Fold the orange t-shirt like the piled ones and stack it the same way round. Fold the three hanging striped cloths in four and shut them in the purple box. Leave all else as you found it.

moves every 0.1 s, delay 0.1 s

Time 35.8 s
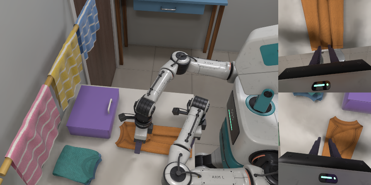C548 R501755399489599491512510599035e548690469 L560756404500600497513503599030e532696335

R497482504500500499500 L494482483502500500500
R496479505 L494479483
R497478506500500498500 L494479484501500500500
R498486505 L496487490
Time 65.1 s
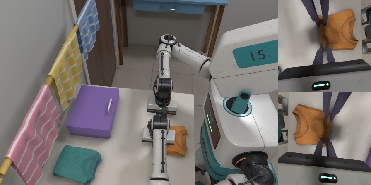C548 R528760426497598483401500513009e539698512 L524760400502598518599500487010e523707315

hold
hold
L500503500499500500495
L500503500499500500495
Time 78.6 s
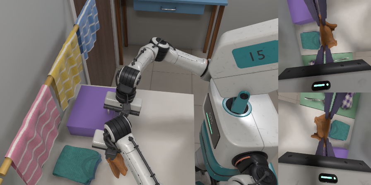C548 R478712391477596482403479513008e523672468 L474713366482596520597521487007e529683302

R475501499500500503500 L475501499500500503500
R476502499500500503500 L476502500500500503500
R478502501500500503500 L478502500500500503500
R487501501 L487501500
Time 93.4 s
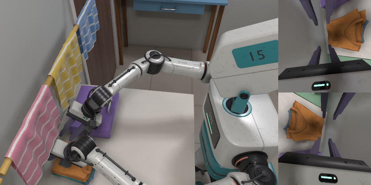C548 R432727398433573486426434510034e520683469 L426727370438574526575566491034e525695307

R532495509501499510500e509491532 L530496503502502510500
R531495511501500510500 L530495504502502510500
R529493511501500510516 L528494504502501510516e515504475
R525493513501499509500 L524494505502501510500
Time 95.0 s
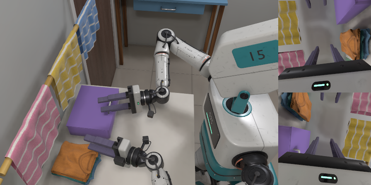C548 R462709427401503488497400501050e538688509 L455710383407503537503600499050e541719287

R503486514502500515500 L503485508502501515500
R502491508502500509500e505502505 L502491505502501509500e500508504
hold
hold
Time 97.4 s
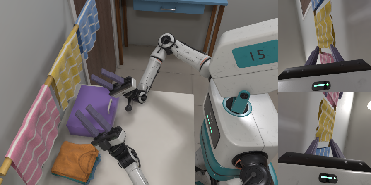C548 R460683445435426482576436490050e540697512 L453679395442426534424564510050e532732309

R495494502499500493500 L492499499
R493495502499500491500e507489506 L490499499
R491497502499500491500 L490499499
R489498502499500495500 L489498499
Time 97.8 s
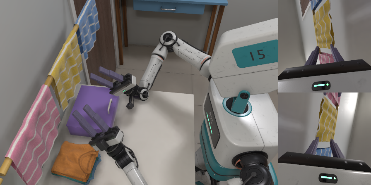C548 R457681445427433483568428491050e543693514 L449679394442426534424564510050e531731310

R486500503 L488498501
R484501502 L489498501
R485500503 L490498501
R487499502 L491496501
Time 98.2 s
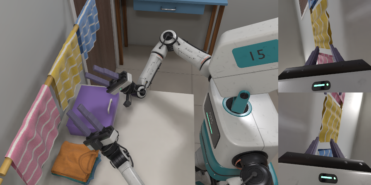C548 R451681447426435484567426491050e541693513 L444678395442426534424564510050e529729313

R489497501 L491495501
R491495501 L492494501
R492494501 L494493501
R495496501e498495497 L497495500
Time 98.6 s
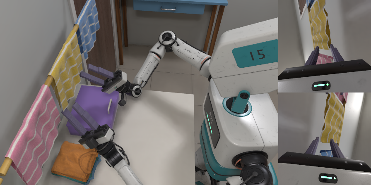C548 R446679447426435484567426491050e540693512 L441675395442426534424564510050e528727315

hold
hold
hold
hold
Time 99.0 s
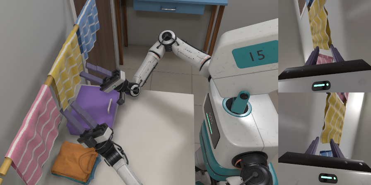C548 R445678447426435484567426491050e539692511 L440674395442426534424564510050e528727315

R501500500500500500492 L501500500501500500492
R502500500500500500483 L502500500501500500483
L502500500
R501500500500500500475 L502500499500500500475
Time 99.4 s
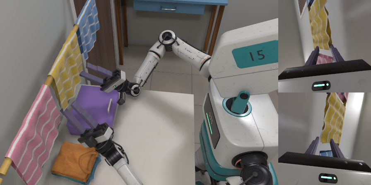C548 R446678447426435484567426491040e540692512 L441674395442426534424564511040e528727315

R501500499 L502499500
R502500499500500500492 L502499500499500500492
L503499500
R501501500500500500492 L503499499500500500492
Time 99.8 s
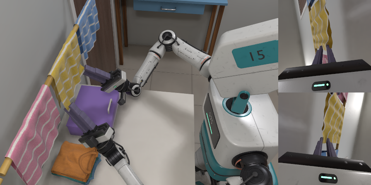C548 R447678447426435484567426491008e540692512 L442674395442426534424564510008e528728314

R502501500 L502500499
R502500500500500500492 L502500500500500500492
L502499500
R501500500 L502499500
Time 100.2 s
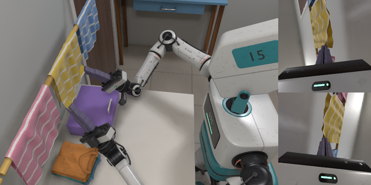C548 R447678447426435484567426491002e540692512 L443674395442426534424564510002e529728313

R501500500
hold
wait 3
R505497499500500497500 L504499498500500496500
R510494499499500494500 L509497498500500492500
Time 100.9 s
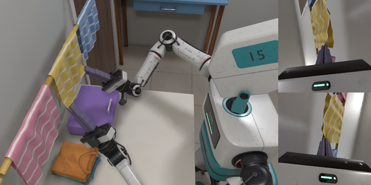C548 R448678447425436484566425491002e541691513 L443674395441427534425565510002e529729312

R514491499499500492500 L513495498499500489500
R515490499499500491500 L513495498498500487500e507499483
R516489498499500491500 L514494498498500487500
R517488498499500491500 L515493498498500487500
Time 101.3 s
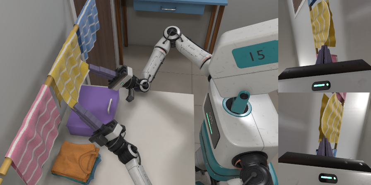C548 R454674446418445485556418492002e548688518 L449671393429439535437577509002e532728305

R518489498499500490500 L515493498498500487500
R518488498498500490500 L514493498498500487500
R518488498498500491500e514485505 L514494498498500486500
R517488498499500491500e514485504 L514494498498500486500
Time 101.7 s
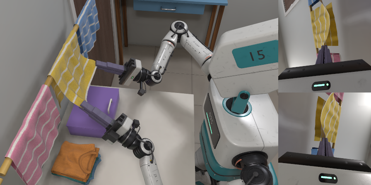C548 R462669445410458486543410494002e555682522 L455668393419455537454588506002e532719299

R516488498499500489500 L514492498498500486500
R515489498498500488500 L513491498499500487500
R515490499498500488500 L514490498499500487500
R514490498499500487500 L514490498498500487500
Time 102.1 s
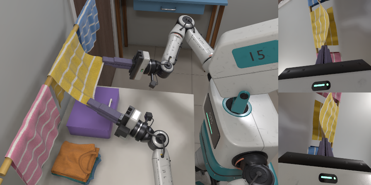C548 R469664444405473487528404496002e561677524 L462664392411473538472596504002e531707296

R514489498499500487500 L514489498498500487500
R514489498498500487500 L514489497498500487500
R513490499498500487500 L514488498499500487500
R513490499498500488500 L513489499499500488500
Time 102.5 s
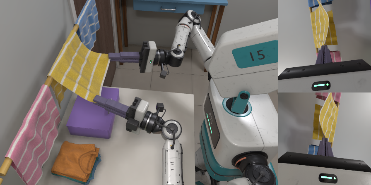C548 R476659444401491487509400499002e567670523 L468659390408491538491600501002e531694296

R513491498498500488500 L512490498498500488500
R512491498498501487500 L512490498498500487500
R512490499499501487500 L513490498499500487500e503472505
R512490499499500488500 L512490498499500488500e503474507
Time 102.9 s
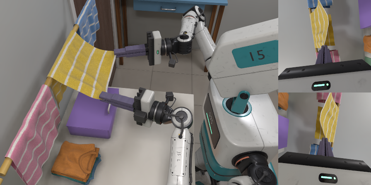C548 R482654443401510488490400501002e570663521 L474654390408510538510599499002e531683298

R512490499498500488500 L512490498498500488500
R510492499498500488500e499490493 L511491499498500489500
R507495499e497496496 L506494499499500493500
hold
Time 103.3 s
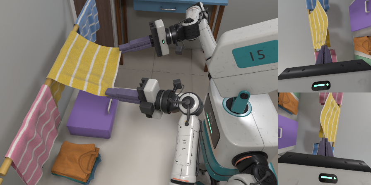C548 R487650442404526487473404503002e570659519 L479650389411526538526596496002e532674302

R499501500500500500500
L500501500
R500500500
hold
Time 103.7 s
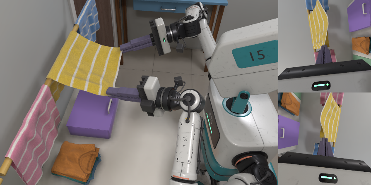C548 R487650442404526487473404503002e570659519 L479650389411527538527596496002e532675302

hold
hold
hold
hold
B494500500
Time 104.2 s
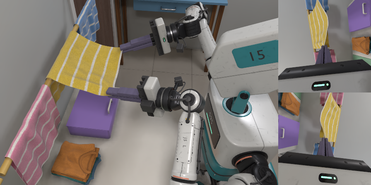C548 R487650442404526487473404503002e570659519 L479650389411527538527596496002e532675302

B481500500
B465500500
R503498500500500500500 B454500500
B449500500
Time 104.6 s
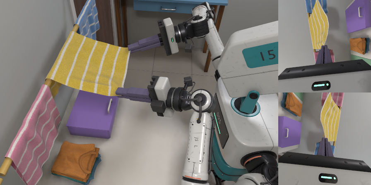C548 R500650443404526487473404503002e584659519 L493650389411527538527596496002e546675302

B452500499
B461500499
B475500500
B490500500
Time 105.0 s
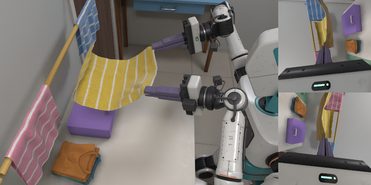C548 R518649443404526487473404503002e602659519 L511650390411526538527596496002e563675302

hold
hold
hold
hold
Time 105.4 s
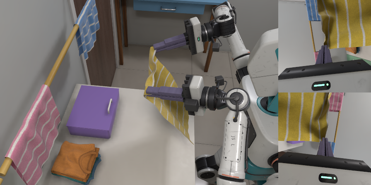C548 R518650443404526487473404503002e602659519 L510650390411527538527596496002e563675302

hold
hold
hold
hold
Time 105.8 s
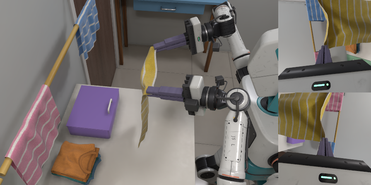C548 R518650443404526487473404503002e602659519 L510650390411527538527596496002e563675302

hold
hold
hold
hold
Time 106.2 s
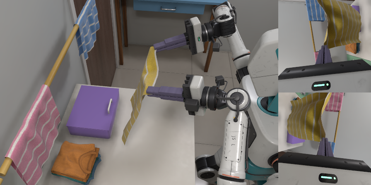C548 R518650443404526487473404503002e602659519 L510650390411527538527596496002e563675302

hold
hold
hold
hold
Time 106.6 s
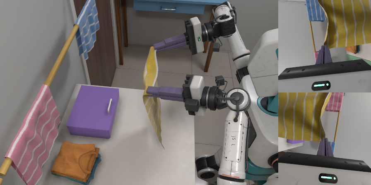C548 R518650443404526487473404503002e602659519 L510650390411527538527596496002e563675302

hold
hold
hold
hold
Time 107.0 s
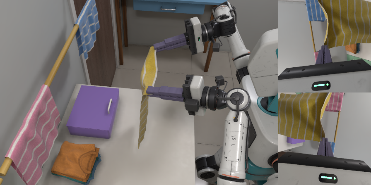C548 R518650443404526487473404503002e602659519 L510650390411527538527596496002e563675302

hold
hold
hold
hold
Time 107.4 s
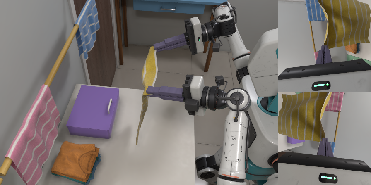C548 R518650443404526487473404503002e602659519 L510650390411527538527596496002e563675302

hold
hold
hold
hold
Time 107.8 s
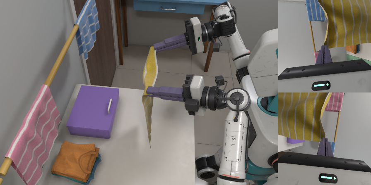C548 R518650443404526487473404503002e602659519 L510650390411527538527596496002e563675302

hold
hold
hold
hold
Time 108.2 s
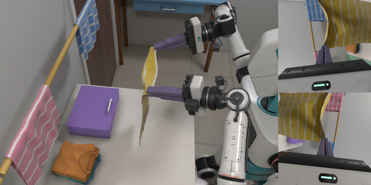C548 R518650443404526487473404503002e602659519 L510650390411527538527596496002e563675302

hold
hold
hold
hold
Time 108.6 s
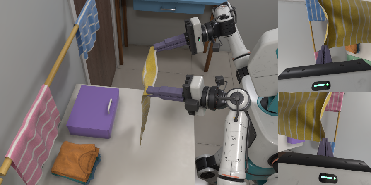C548 R518650443404526487473404503002e602659519 L510650390411527538527596496002e563675302

hold
hold
hold
hold
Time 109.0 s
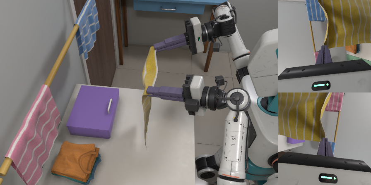C548 R518650443404526487473404503002e602659519 L510650390411527538527596496002e563675302

hold
hold
hold
hold
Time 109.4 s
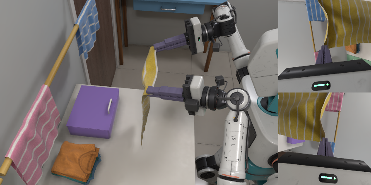C548 R518650443404526487473404503002e602659519 L510650390411527538527596496002e563675302

hold
hold
hold
hold
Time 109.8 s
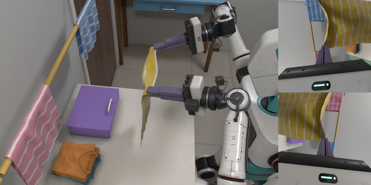C548 R518650443404526487473404503002e602659519 L510650390411527538527596496002e563675302

hold
hold
hold
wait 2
R502503500500500498500 L503503499500500498500
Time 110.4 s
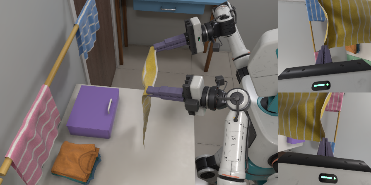C548 R518650443404526487473404503002e602659519 L510650390411527538527596496002e563675302

R504507499499499495500 L506506498500500496500
R508510498499499493500 L509508497499500494500
R511513497499500492500 L512512497499500492500
R514515496499500492500 L514515496499500491500
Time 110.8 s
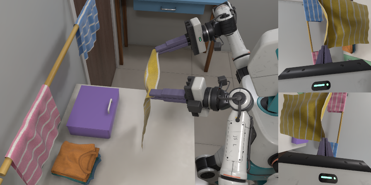C548 R522655442408536486463407505002e602658519 L515655388415536538537593495002e564674302

R516517495499500492500 L516518495499500491500
R517518495499500491500 L516518495498500491500
R516518494499500491500e494501498 L515518495498499492500
R514516495499500493500 L514516496499500493500
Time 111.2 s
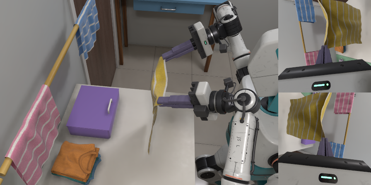C548 R529663440413547485452413506002e601658519 L522663386419547536548588494002e564674301

R512515496499500495500 L512515496500500494500
R511513496500500495500 L511514496500500495500
R510513497500500495500 L510513497499500495500
R508513497499500495500 L508513498499500495500
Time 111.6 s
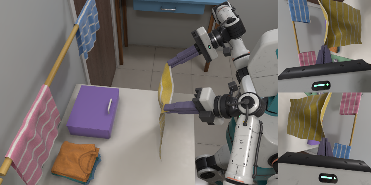C548 R534668438416552485446416507002e601658519 L526668385423552536554584493002e564675300

R505513499499500495500 L505513499499500496500
R499513500 L499513499499500497500
R493513500500500498500 L493513500500500498500
R488514501 L488514502500500498500
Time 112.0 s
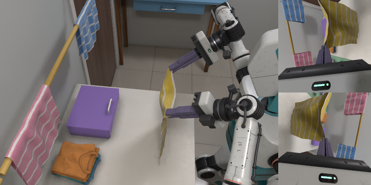C548 R533674438419556485442419507002e599660519 L526674384425556536557582493002e564678299

R485514502500500499500 L484514502
R483515503500500499500 L483515503500500499500
R481517502 L482517502
R480519503e495507502 L480518502
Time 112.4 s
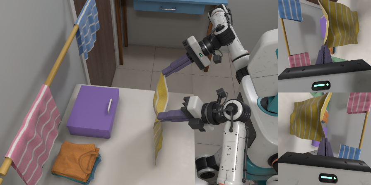C548 R526681439420557485441419507002e596663520 L519681385426557536559581492002e563683299

R479520503500500499500e495507502 L478519503500500499500
R478520503e493509501 L477520503
R476521503499500499500e492510501 L477521503
R476521503 L477521503
